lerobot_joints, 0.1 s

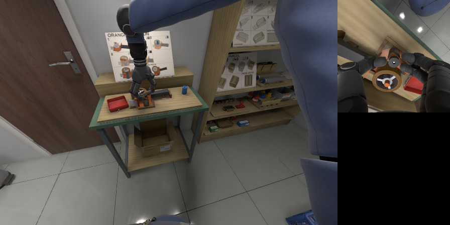R joints 125 4 -111 96 -68 33 43, 697 162 89, 0 1 -100, -76 65 0, 32, tips 0 -28 159, 15 26 160, -15 26 160. Torso joints 447. Base. Camera 140 2 451, 75 3 -66, 4 -100 0
{"j1.pos": 125.3, "j2.pos": 4.1, "j3.pos": -110.7, "j4.pos": 96.3, "j5.pos": -67.9, "j6.pos": 32.6, "j7.pos": 42.6, "grip.pos": 21, "thumb_x.pos": 0.0, "thumb_y.pos": -28.1, "thumb_z.pos": 158.7, "index_x.pos": 15.2, "index_y.pos": 26.4, "index_z.pos": 159.8, "middle_x.pos": -15.2, "middle_y.pos": 26.5, "middle_z.pos": 160.1, "t1.pos": 446.8, "forward.pos": 0.0, "left.pos": 0.0, "turn_left.pos": 0.0}

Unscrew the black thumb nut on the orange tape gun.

{"j1.pos": 123.3, "j2.pos": 4.8, "j3.pos": -107.9, "j4.pos": 95.8, "j5.pos": -71.4, "j6.pos": 31.0, "j7.pos": 66.4, "grip.pos": 21, "thumb_x.pos": 0.0, "thumb_y.pos": -28.0, "thumb_z.pos": 158.7, "index_x.pos": 15.2, "index_y.pos": 26.6, "index_z.pos": 159.6, "middle_x.pos": -15.2, "middle_y.pos": 26.6, "middle_z.pos": 160.0, "t1.pos": 446.2, "forward.pos": -0.2, "left.pos": 0.0, "turn_left.pos": 0.0}
